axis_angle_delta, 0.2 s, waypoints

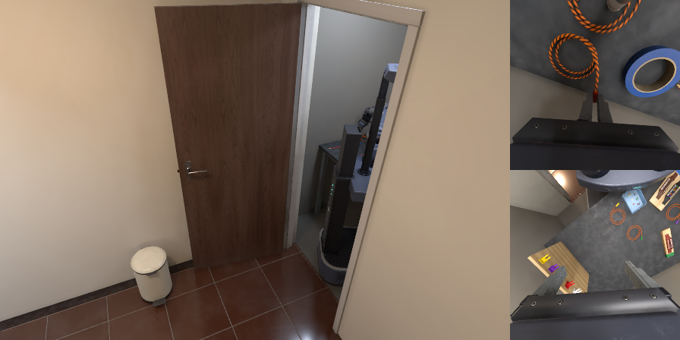R 412 -170 1312, 0 0 -100, 0 100 0, 110. L 89 824 873, -21 18 -96, -65 -76 0, 8. Base. Camera -590 -1883 2210, -8 83 -56, 99 10 1

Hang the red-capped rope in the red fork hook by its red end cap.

right position: 0.0 0.0 0.0; rotation: 0.86 -0.51 0.02 0.1
left position: 1.8 0.7 11.5; rotation: 0.54 0.54 -0.64 12.9; gripper: 0.0
base: 0.1 0.0 -0.1
